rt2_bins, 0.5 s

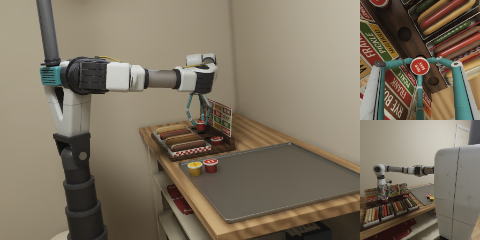R 629 -104 77, 0 -4 -100, -1 100 -4, 47, tips 0 -30 199, 25 14 199, -27 15 199. Base. Camera -625 -1297 504, 67 71 -23, 71 -70 -10

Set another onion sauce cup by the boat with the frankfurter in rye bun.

0 128 127 125 128 128 128 208 128 128 128 128 128 128 128 128 128 128 128 128
